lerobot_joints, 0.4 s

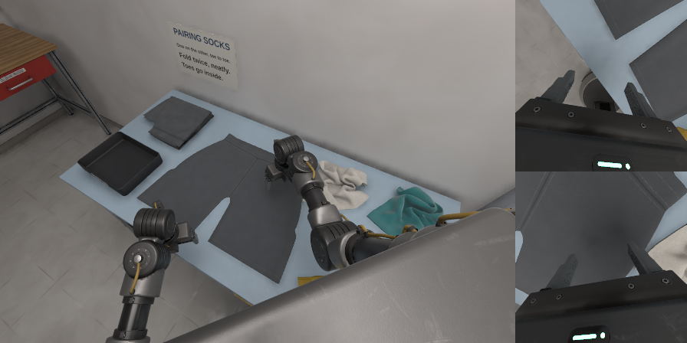R joints 20 0 7 76 -13 -90 -1, 561 -271 880, 10 3 -99, 13 -99 -2, 88. L joints 5 -1 -22 101 0 -99 15, 439 116 904, 11 -3 -99, -12 -99 2, 88. Torso joints 945. Base. Head -20 54. Camera 119 -25 1631, 55 -20 -81, -34 -94 0
{"right_j1.pos": 20.3, "right_j2.pos": -0.3, "right_j3.pos": 6.9, "right_j4.pos": 75.7, "right_j5.pos": -12.8, "right_j6.pos": -90.2, "right_j7.pos": -0.9, "right_grip.pos": 80, "left_j1.pos": 5.1, "left_j2.pos": -1.3, "left_j3.pos": -22.4, "left_j4.pos": 100.5, "left_j5.pos": 0.1, "left_j6.pos": -99.1, "left_j7.pos": 15.4, "left_grip.pos": 80, "t1.pos": 945.0, "forward.pos": 0.0, "left.pos": 0.0, "turn_left.pos": 0.0, "pan.pos": -20.0, "tilt.pos": 53.9}

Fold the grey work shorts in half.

{"right_j1.pos": 21.7, "right_j2.pos": 0.1, "right_j3.pos": 14.9, "right_j4.pos": 74.3, "right_j5.pos": -18.0, "right_j6.pos": -85.6, "right_j7.pos": -8.6, "right_grip.pos": 70, "left_j1.pos": 3.3, "left_j2.pos": 1.5, "left_j3.pos": -36.1, "left_j4.pos": 103.6, "left_j5.pos": 0.1, "left_j6.pos": -94.0, "left_j7.pos": 24.3, "left_grip.pos": 70, "t1.pos": 945.0, "forward.pos": 0.0, "left.pos": 0.0, "turn_left.pos": 0.0, "pan.pos": -20.0, "tilt.pos": 53.9}
